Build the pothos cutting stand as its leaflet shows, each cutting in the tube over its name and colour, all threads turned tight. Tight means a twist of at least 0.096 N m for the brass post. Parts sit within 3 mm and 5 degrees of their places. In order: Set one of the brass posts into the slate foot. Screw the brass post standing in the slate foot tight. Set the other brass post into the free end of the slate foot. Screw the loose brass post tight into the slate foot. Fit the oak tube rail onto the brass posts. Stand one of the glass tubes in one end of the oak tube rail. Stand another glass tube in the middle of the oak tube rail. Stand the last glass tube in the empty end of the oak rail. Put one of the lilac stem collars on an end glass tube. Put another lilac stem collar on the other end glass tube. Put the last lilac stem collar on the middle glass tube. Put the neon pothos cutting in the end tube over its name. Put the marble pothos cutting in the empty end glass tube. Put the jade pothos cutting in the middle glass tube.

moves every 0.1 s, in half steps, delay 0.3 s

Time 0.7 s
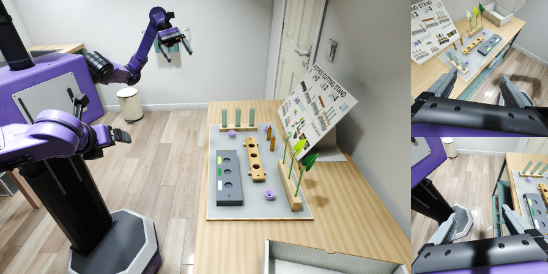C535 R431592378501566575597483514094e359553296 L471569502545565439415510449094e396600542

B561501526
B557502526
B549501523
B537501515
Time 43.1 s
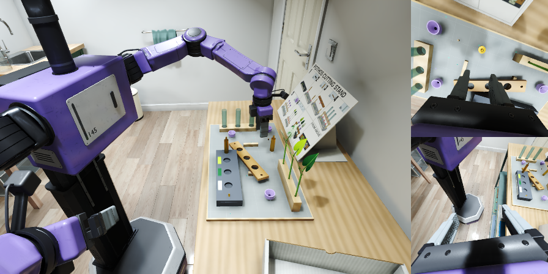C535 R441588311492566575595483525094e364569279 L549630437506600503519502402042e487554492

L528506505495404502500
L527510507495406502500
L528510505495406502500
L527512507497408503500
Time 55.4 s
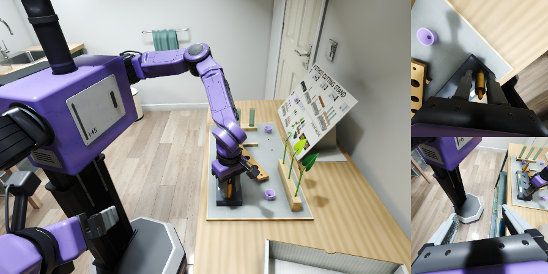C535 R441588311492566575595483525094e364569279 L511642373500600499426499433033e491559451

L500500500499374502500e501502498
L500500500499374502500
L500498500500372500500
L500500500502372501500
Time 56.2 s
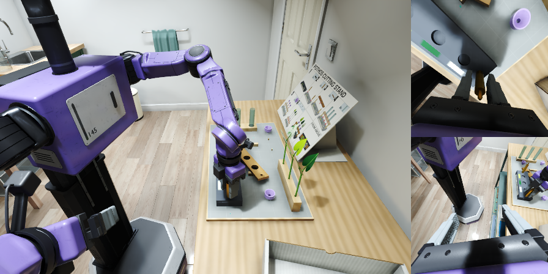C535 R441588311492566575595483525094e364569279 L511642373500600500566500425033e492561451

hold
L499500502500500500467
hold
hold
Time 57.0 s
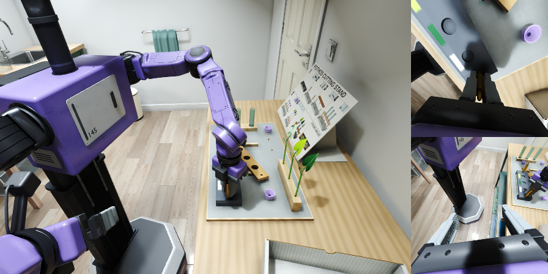C535 R441588311492566575595483525094e364569279 L510642373499600499573500432017e492561452

L502500501501616498500
L502500501501626498500
L501500503499628497500
L501500503499628497500
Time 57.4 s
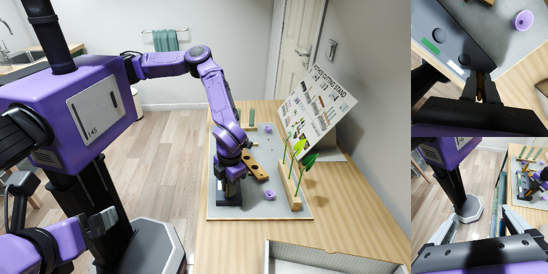C535 R441588311492566575595483525094e364569279 L510642373499600499548500412017e492561451

L501500503499628497500
L501500503499626497500
L501500503499626497500
L501500503498626499500
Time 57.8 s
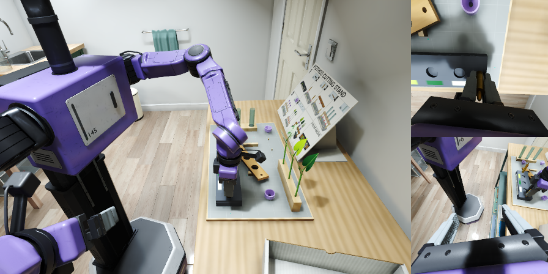C535 R441588310492566575595483525094e364569279 L510642373499600500471500404017e491560450

L501500503498628499500
L501500503498628499500
L501500503498628499500
L501500503498628499500
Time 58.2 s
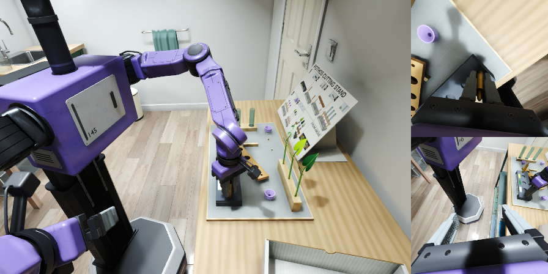C535 R441588310492566575595483525094e364569279 L510642373499600501407500462017e491558449

L503500503498628499500
L503500503497626501500
L503500503497626501500
L503500503497626501500
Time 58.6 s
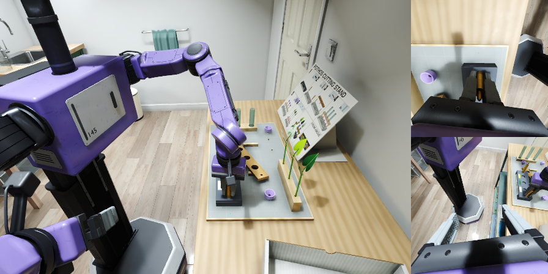C535 R441588311492566575595483525094e364569279 L510642373500600501408500540017e491558449

L503500503497628501500
L503500503497628501500
L503500503497628501500
L504500502500626500500
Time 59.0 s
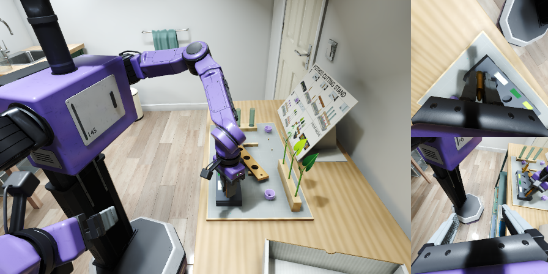C535 R441588311492566575595483525094e364569279 L510642373500600500463500593017e491557449

L504500502500626500500
L504500502500620500500
L504500502500584500500
hold
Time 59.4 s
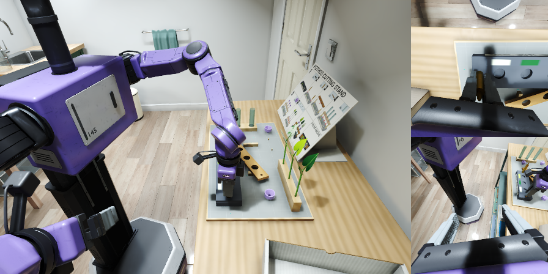C535 R441588311492566575595483525094e364569279 L510642373500600500540500592017e491557449

hold
hold
L504500502500500500500
hold
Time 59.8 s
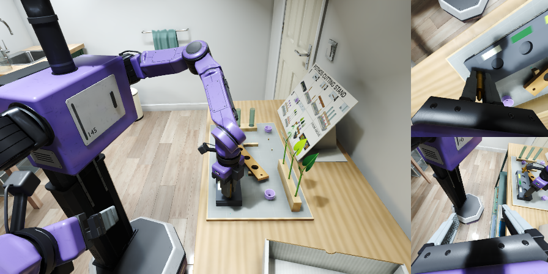C535 R441588311492566575595483525094e364569279 L510642373500600500571500571017e491557449

hold
L504500502500498500516
hold
hold
hold
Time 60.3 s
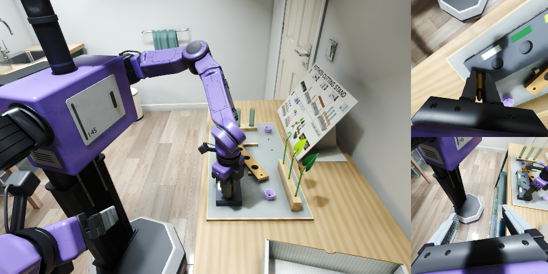C535 R441588311492566575595483525094e364569279 L510642373500600500571500570017e491557449

L498500499500492500500
L498500499500456500500
L500500500500414500500
L500500500499384502500
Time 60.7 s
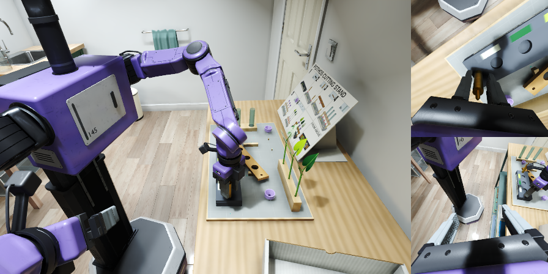C535 R441588311492566575595483525094e364569279 L511642373500600500570500571033e491557449

L500500500499374502500
L500500500499374502500
L500500500500374500500e499496497
L500500500500374500500
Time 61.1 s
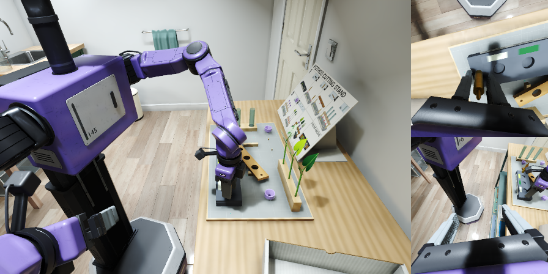C535 R441588311492566575595483525094e364569279 L511642373500600500526500597033e491557450

L500500500500372500500
L499498502500372500500
L499500502500372500500
L499500502500374500500
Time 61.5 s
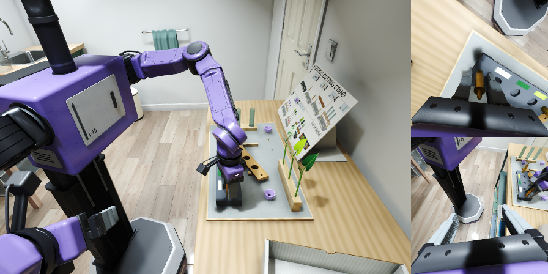C535 R441588311492566575595483525094e364569279 L511642373500600500450500587033e491557449

L500500500499374502500
L500500500499374502500
L500500500500372500500
L500500500500372500500
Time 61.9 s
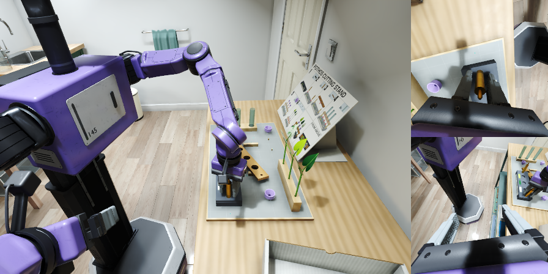C535 R441588311492566575595483525094e364569279 L511642373500600500403500525033e491558450

L500500500500372500500
L500500500500372500500
L500500500500374500500
L500498500500374500500
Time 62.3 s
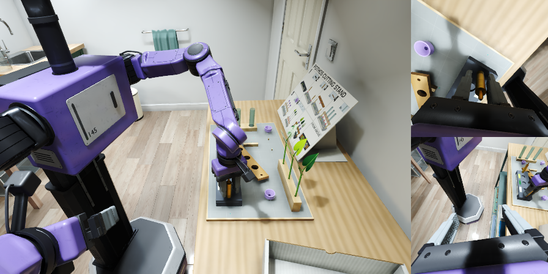C535 R441588311492566575595483525094e364569279 L511642373500600499409500458033e491558450

L500500500499374502500
L499500502499372502500
L499500502499372502500
L500500500502372501500
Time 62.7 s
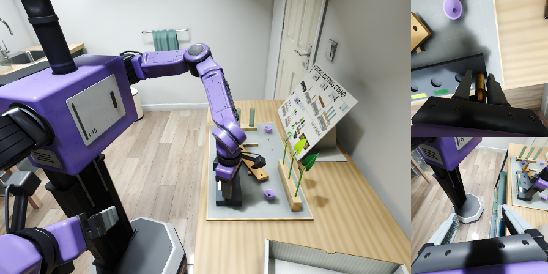C535 R441588311492566575595483525094e364569279 L511642373500600499466499406033e491559451

L500500500502380501500
L500500500502418501500
L500500500500460500500
hold
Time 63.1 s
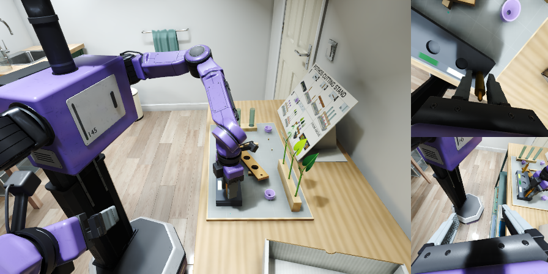C535 R441588311492566575595483525094e364569279 L511642373500600499543499410033e492561451

hold
hold
L500500500500500500467
hold
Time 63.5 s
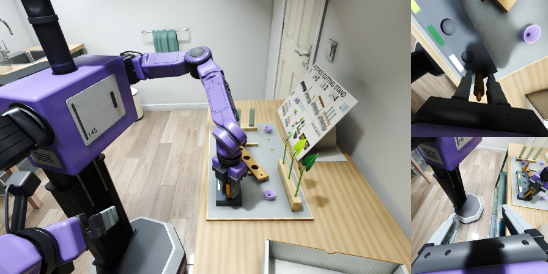C535 R441588311492566575595483525094e364569279 L511642373500600500573500432033e492561451

hold
L500500500
L500500500500524500500
L500500500500566500500
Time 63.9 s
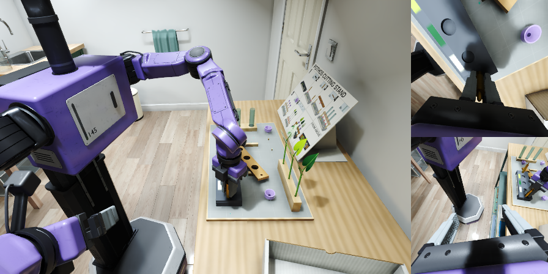C535 R441588311492566575595483525094e364569279 L511642373500600500573500432017e492561451

L500500500500604500500
L500500500498622499500
L500500500498626499500
L499500502498628499500
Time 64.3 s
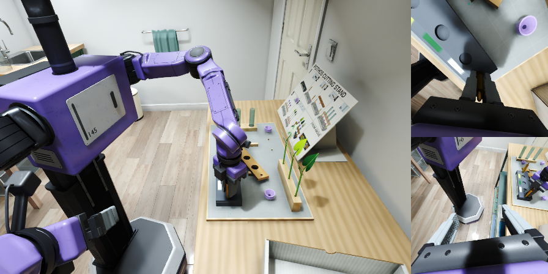C535 R441588311492566575595483525094e364569279 L511642373500600500555500417017e492561451

L499500502498628499500
L499500502498628499500
L499500502498626499500
L498500504498626499500
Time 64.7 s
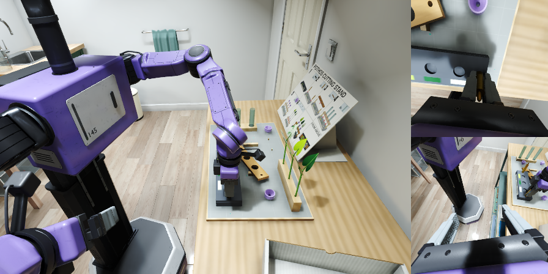C535 R441588311492566575595483525094e364569279 L511642373500600500471500404017e491560450

L500500504498626499500
L500500504498628499500
L500500504498628499500
L500500504498626499500
